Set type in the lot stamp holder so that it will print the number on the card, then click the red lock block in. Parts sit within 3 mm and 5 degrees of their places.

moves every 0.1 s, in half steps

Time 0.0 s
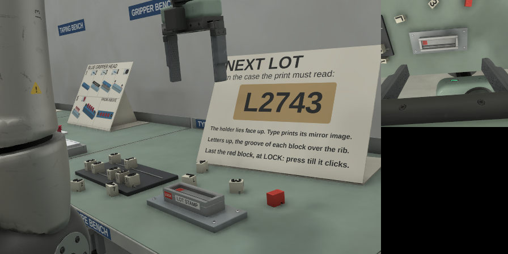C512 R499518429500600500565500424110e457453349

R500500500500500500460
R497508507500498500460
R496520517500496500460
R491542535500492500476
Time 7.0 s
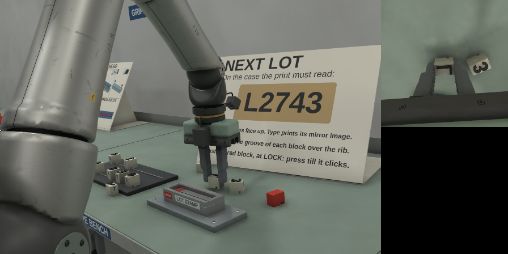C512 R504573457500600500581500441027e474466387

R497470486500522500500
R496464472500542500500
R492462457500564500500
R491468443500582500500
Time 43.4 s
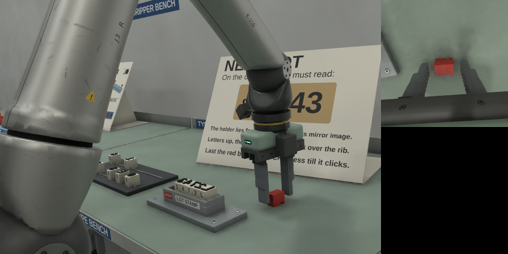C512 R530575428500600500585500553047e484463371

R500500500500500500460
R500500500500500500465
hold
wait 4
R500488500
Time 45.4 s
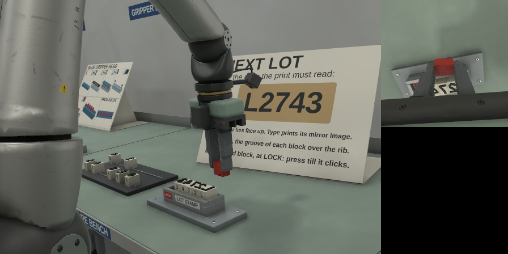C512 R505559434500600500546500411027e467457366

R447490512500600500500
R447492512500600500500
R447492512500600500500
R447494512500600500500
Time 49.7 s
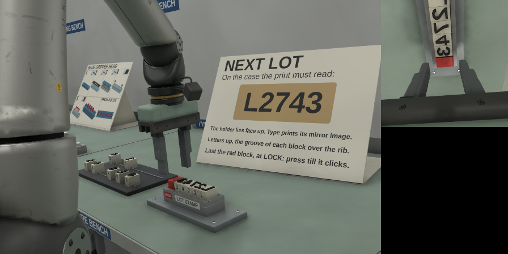C512 R485560438500600500423500436044e460455363

R515428484500500500536
R517432482
R515444484
R510460488
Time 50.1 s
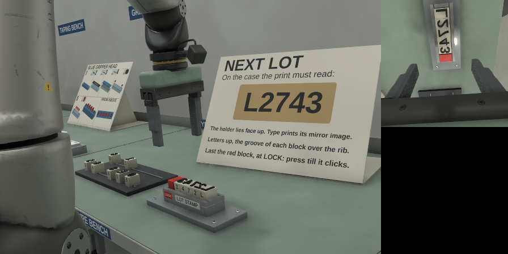C512 R488543434500600500423500436080e458454354

R507478492
R503492497
hold
hold
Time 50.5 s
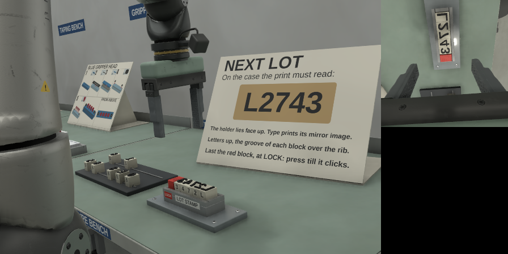C512 R489540433500600500423500436080e457454353

hold
hold
hold
hold
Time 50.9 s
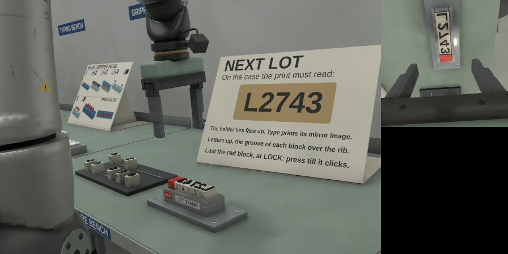C512 R489540433500600500423500436080e457454353

hold
hold
hold
hold
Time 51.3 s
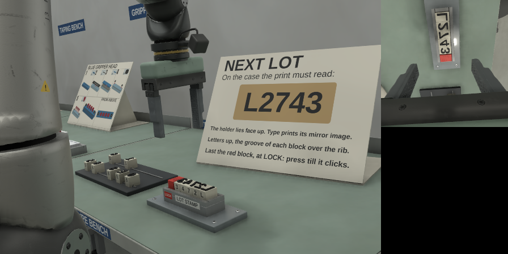C512 R489540433500600500423500436080e457454353

done
